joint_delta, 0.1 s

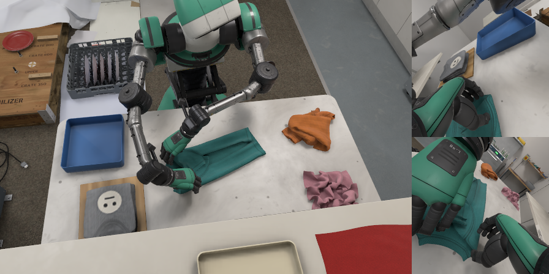R joints 109 23 -62 32 102 -95 -82, 713 -205 41, 1 0 -100, -3 100 0, 40, tips 15 20 124, 21 74 125, 4 74 125, -12 75 122, -28 77 109. L joints 110 -2 -80 68 88 -61 -8, 571 -215 37, 0 0 -100, -25 97 0, 40, tips 15 -19 124, 21 -74 126, 4 -74 126, -13 -75 122, -28 -77 110. Torso joints 60. Base. Camera 1168 -263 1093, -51 15 -85, 25 97 2

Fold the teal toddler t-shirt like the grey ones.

R495499501498499504496499t500500500i500500500m500500500r500500500l500500500 L496499498499497504500501t500499500i500500500m500500500r500500500l500501500 B500500500
